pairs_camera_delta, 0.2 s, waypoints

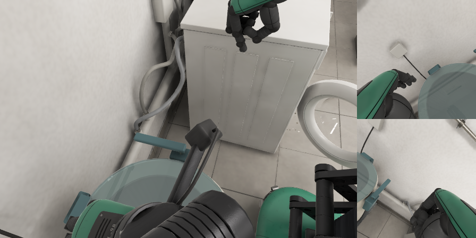R 129 -144 497, 7 59 81, -95 -21 23, 0, tips 22 44 80, 17 48 124, 6 44 74, -10 40 67, -22 39 60. L -70 163 351, 7 59 81, 95 20 -24, 96, tips 15 12 123, 21 -106 124, 4 -106 125, -12 -107 122, -28 -104 102. Camera 1475, -7 -59 -81

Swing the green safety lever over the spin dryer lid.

R: position x=-27 y=+17 z=+21 rotation rx=+0.4 ry=-1.0 rz=+0.7 thumb thumb_x=+0 thumb_y=+0 thumb_z=+0 index index_x=+0 index_y=-1 index_z=+0 middle middle_x=+0 middle_y=+0 middle_z=+0 ring ring_x=+0 ring_y=+0 ring_z=+0 little little_x=+0 little_y=+0 little_z=+1 | L: position x=+0 y=+0 z=+0
